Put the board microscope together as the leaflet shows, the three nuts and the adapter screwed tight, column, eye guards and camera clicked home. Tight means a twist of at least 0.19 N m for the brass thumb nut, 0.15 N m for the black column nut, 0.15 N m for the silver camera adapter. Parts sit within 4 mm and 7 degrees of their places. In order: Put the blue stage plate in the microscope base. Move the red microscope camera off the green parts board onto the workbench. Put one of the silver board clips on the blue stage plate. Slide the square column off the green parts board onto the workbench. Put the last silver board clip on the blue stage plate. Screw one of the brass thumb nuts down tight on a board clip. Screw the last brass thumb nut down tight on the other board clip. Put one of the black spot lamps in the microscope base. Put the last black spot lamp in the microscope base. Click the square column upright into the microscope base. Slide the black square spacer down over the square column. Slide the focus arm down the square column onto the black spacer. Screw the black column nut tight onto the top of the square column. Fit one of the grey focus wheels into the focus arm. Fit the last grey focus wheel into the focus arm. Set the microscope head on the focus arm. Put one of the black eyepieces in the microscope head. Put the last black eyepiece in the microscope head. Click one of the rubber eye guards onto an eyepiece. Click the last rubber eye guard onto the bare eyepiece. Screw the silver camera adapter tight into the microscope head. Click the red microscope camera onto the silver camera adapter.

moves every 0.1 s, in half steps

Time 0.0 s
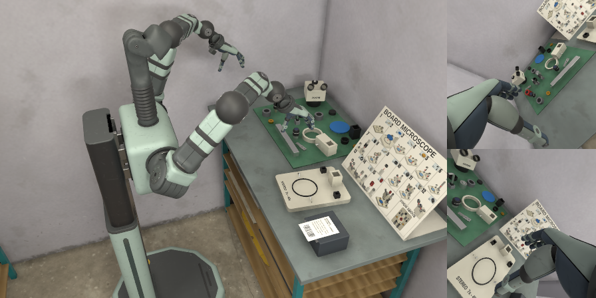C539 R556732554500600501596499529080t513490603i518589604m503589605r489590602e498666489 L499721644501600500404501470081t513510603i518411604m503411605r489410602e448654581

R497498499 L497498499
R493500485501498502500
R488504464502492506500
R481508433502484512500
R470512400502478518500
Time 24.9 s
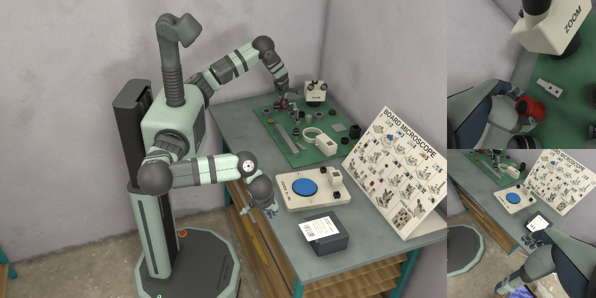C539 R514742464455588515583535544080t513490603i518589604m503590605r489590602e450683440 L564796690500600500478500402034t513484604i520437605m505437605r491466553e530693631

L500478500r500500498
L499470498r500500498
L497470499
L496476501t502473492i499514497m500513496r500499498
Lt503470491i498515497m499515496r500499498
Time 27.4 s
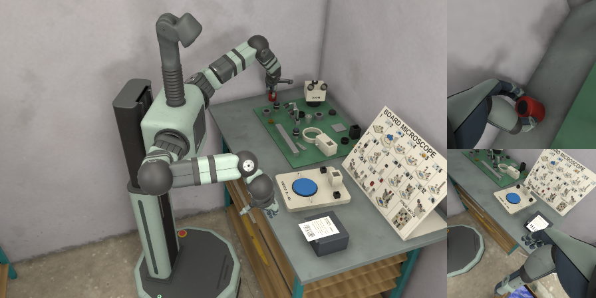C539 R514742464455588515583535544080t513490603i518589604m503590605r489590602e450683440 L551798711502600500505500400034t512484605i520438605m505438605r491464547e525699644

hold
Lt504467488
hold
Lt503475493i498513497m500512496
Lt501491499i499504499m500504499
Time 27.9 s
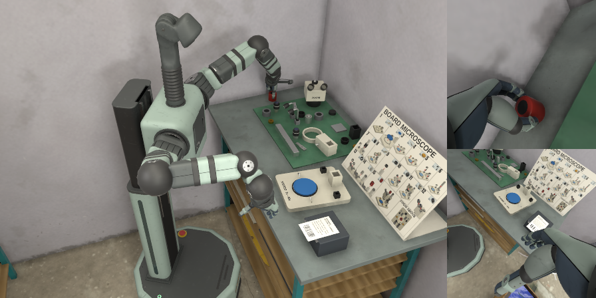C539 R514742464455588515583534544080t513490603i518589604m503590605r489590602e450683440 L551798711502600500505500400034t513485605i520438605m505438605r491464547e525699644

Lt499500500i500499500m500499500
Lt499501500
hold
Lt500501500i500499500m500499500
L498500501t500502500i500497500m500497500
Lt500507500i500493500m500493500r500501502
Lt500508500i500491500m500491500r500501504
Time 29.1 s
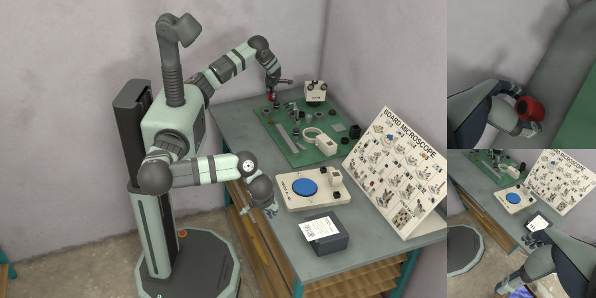C539 R514742464455588515583535544080t513490603i518589604m503590605r489590602e450683440 L551798711502600500505500400054t512494605i520428605m505428605r491466554e525699644

L498472501
L498470501
L496474499t500499500
L497484499
L498494501
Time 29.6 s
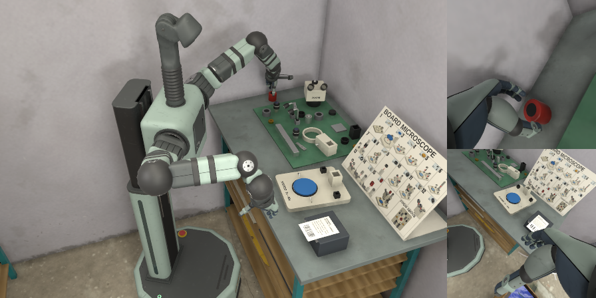C539 R514742464455588515583534544080t513490603i518589604m503590605r489590602e450683440 L551792711502600500505500400053t512494605i520428605m505428605r491466556e524694643

hold
hold
hold
Lt500502500i499497500m500505499
Lt500507500i497492500m499518491
Lt500513500i495487500m499530476
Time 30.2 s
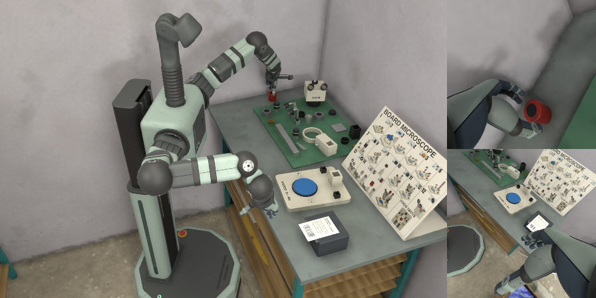C539 R514742464455588515583535544080t513490603i518589604m503590605r489590602e450683440 L551792712502600500505500400053t512496605i519424606m505435603r491466556e524694643

Lt501514498i495489499m500529467
Lt500510498i497492498m499517470
Li497496498m501506481
hold
Lt500501500m501500496
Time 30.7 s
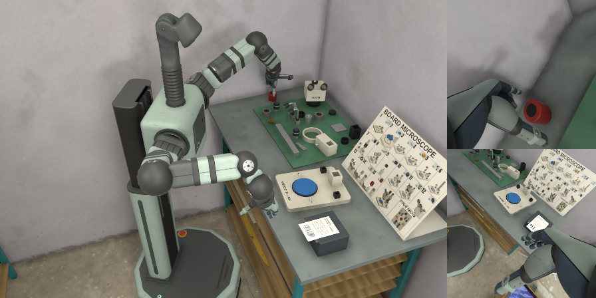C539 R514742464455588515583535544080t513490603i518589604m503590605r489590602e450683440 L551792712502600500505500400058t512510603i514415605m505463564r491466556e524694643

Li499496499
L503498495500508500500t500493501i499503500
L509498489500520500500t500489498i499507497
L519498479500538500500t500488494i500511493
L530500469500558500500t500489489i500510489
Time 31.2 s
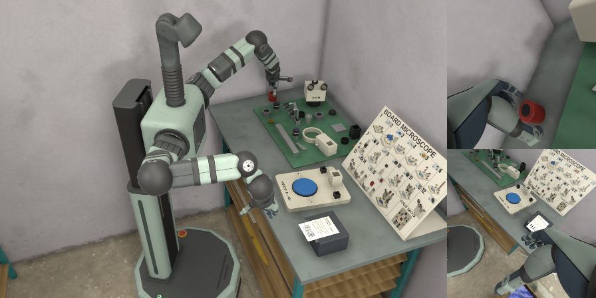C539 R514742464455588515583535544080t513490603i518589604m503590605r489590602e450683440 L555793708502600500483500401041t513498600i513425600m505463563r491466556e524693643

L538498463500574500500t500490489i500509489
L542498459500580500500t500490492i500509493
L542500459500582500500t501490496i501510497e497502505
L542502459500584500500t501491498i501509499
L543502459500584500500t501495500i501505500
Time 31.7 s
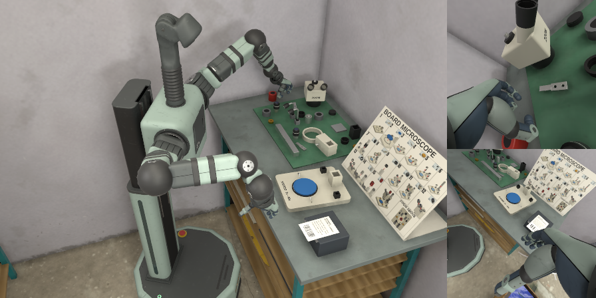C539 R514742464455588515583534544080t513490603i518589604m503590605r489590602e450683440 L566793697501600500420500440019t514483591i514439591m505463563r491466556e523692644

L543500459500582500500t500498500i500503500
L538500463500576500500
L533500466500568500500i500501500
L527500472498556501500t500501500i500501500
L519498481498540501500t501498499i501504499m500500499r500500499
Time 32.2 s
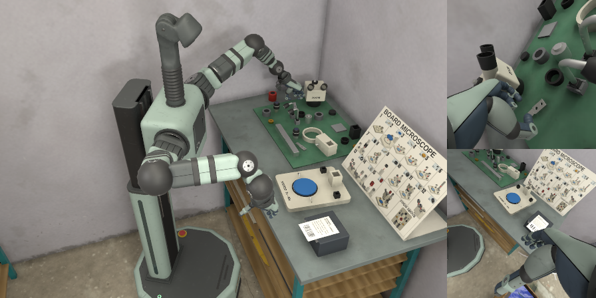C539 R514742464455588515583535544080t513490603i518589604m503590605r489590602e450683440 L576793688499600500400499499017t514482591i514441592m505463563r491466556e522700650

L509498489499522498500t500499500i500501500r501500500
L502498493499508498500t500498500i500501500r501500500
Li499498500r500500501
L498498501500500500500m500500501
L498498501i500499500
Li500499500
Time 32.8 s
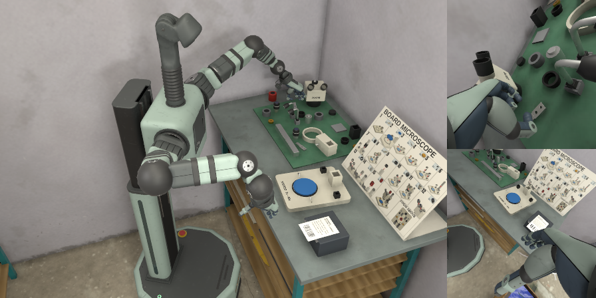C539 R514742464455588515583534544080t513490603i518589604m503590605r489590602e450683440 L577793687500600500400500506015t514480591i514442591m505463563r492466556e521702652

L498506501
L498520501
L498532501
L498542501i500499501
L498542501
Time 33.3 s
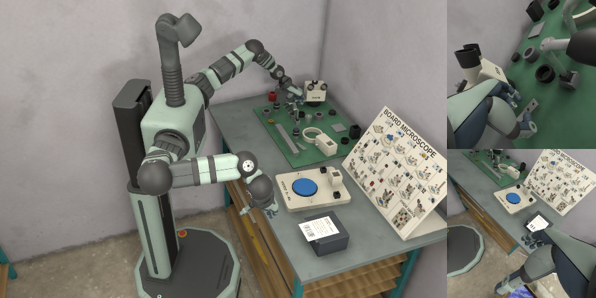C539 R514742464455588515583534544080t513490603i518589604m503590605r489590602e450683440 L577800688500600500400500506015t514480591i514441591m505463563r492466556e522707653

L498534501502500499500
L498520501
Li500501499
hold
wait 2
L496500499t500496500i500503501
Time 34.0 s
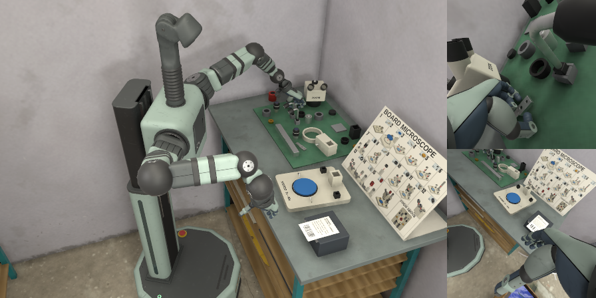C539 R514742464455588515583535544080t513490603i518589604m503590605r489590602e450683440 L577805688500600500400500506015t514480591i514441591m505463563r492466556e522711654

Lt501495500i501504501
hold
Li501505500
L496498499i500505500
L496494499t500499500i500505500
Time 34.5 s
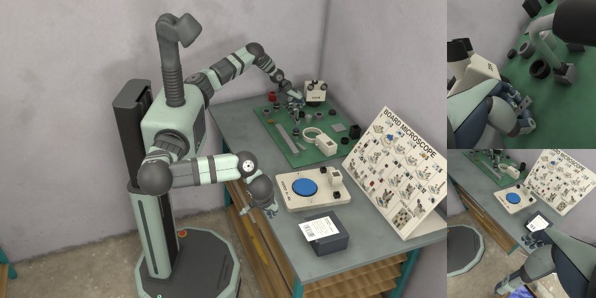C539 R514742464455588515583535544080t513490603i518589604m503590605r489590602e450683440 L577805688500600500400500506008t515475591i515446591m505463563r492466556e522711654

L498488501t500498500i500505500
L500482500t500497500i501505500
L499478498t500500499i500502499m500500499r500500499
L497476497t500497497i501503497m500500497r500500498
L497482499t501496497i501504497r500500497
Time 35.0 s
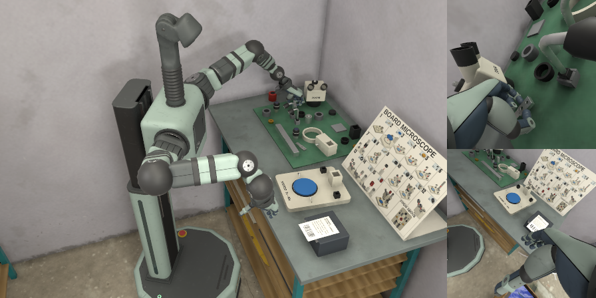C539 R514742464455588515583535544080t513490603i518589604m503590605r489590602e450683440 L577801688500600500400500506006t514475590i515449591m505463562r492466555e522707653

Lm500500497
L498496501t501495498i501505498m500500497r500500498
Lt500495499r500500498
Lm500500497r500500498
L497486499r500500498
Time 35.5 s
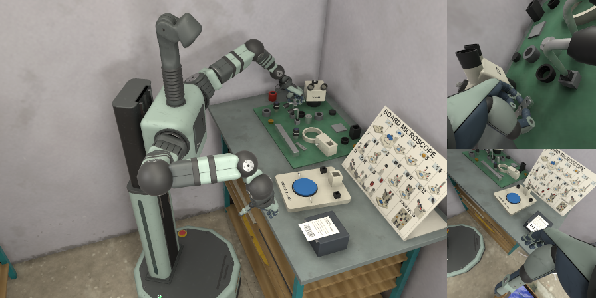C539 R514742464455588515583535544080t513490603i518589604m503590605r489590602e450683440 L577800688500600500400500506005t515474590i516449591m505463557r492466552e522707653

L497464499
L499440498m500500498r500500498
L499422498
L497414499
L497412499m500499498r500499498
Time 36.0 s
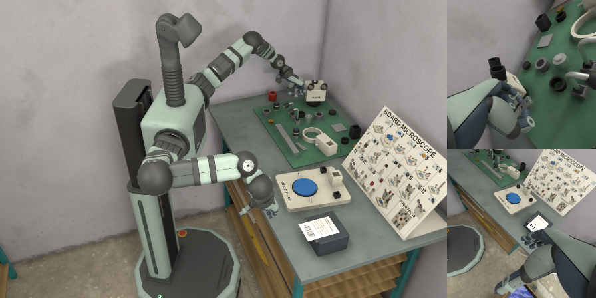C539 R514742464455588515583535544080t513490603i518589604m503590605r489590602e450683440 L577783688500600500400500506005t515474590i516449591m505463554r492466549e520695650

L505422484
L518440452501496497500
L533464418503494495500
L542488390503490495500t501495498r500499499
L543504373503490497500
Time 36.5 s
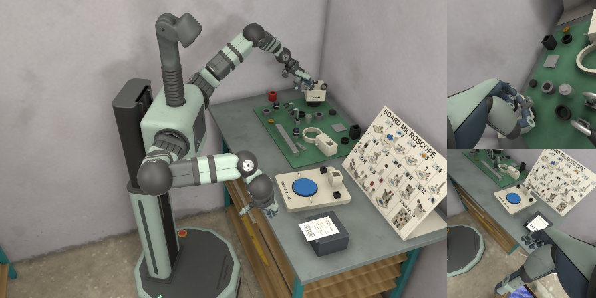C539 R514742464455588515583535544080t513490603i518589604m503590605r489590602e450683440 L584770672503600502400503501006t515474590i516449591m505462553r492465547e522682634

L540512368503490497500
L531514366503490495500
L522514365501492496500e512494387
L516514365501494497500
L514516365499494498500
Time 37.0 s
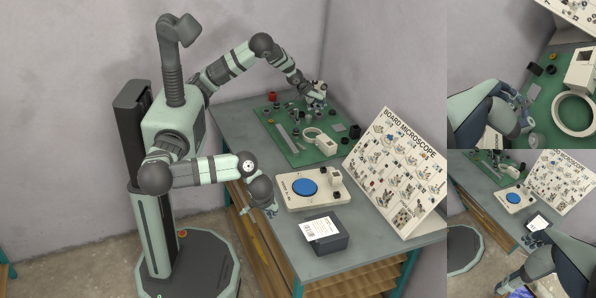C539 R514742463455588515583535544080t513490603i518589604m503590605r489590602e450683440 L593774635506600504400507493006t515474590i516449591m505462553r492464547e526679604

L512518366499492498500
L505518366500492500500
L495518365500494500500e478510412
L486520366500496500500e478500444
L481520368500496500500e485496471
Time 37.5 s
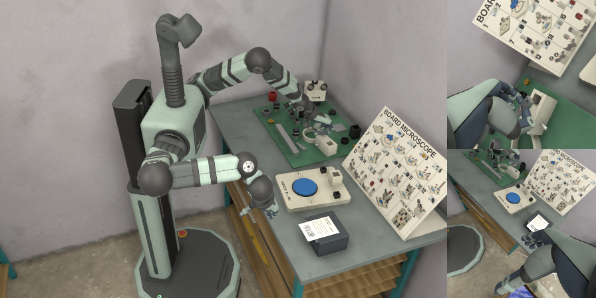C539 R514742463455588515583534544080t513490603i518589604m503590605r489590602e450683440 L593780598506600504401507487006t515474590i516449591m505462553r492464547e521680581

L477518369500496500500e493500483
L474518372500496500500e500510487
L470520373501496502500e508522485
L466518374e513530483
L462516380501498502500e517538482
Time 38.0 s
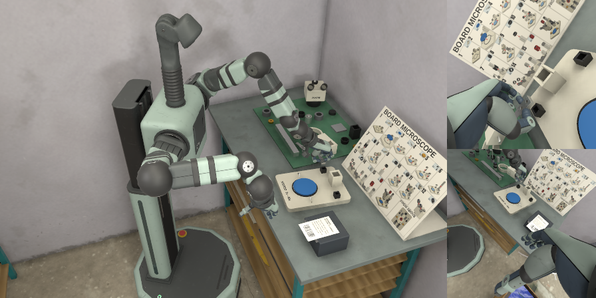C539 R514742463455588515583534544080t513490603i518589604m503590605r489590602e450683440 L586785562505600505402506484006t515474590i516450591m505462553r492464547e521683576

L456514388e516544478
L451514394501500502500e514552472
L451514400501500504500e511556467
L454514408e506562460
L463520432501500502500e504558467
